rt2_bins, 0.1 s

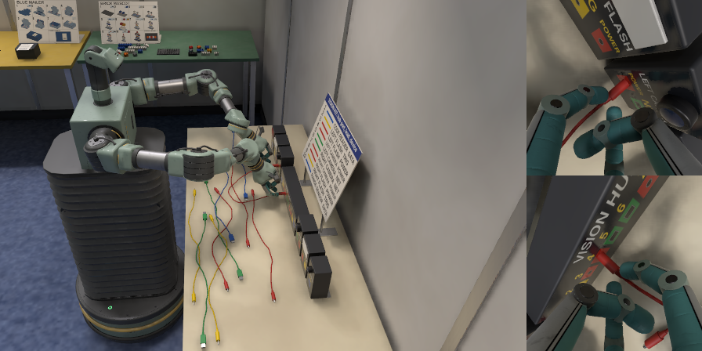R 666 -170 59, 54 3 -84, -84 -5 -54, 23, tips 0 28 102, 14 8 146, -13 7 147. L 667 24 59, 59 1 -81, 81 1 59, 24, tips 0 -28 102, 14 -8 146, -13 -8 146. Base. Camera 402 -1465 1127, 12 79 -60, 99 -13 4

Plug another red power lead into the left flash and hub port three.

0 121 124 136 127 126 121 214 128 128 128 128 128 128 128 128 128 121 130 137 130 127 135 212 128 128 128 128 128 128 128 128 128 128 128 128
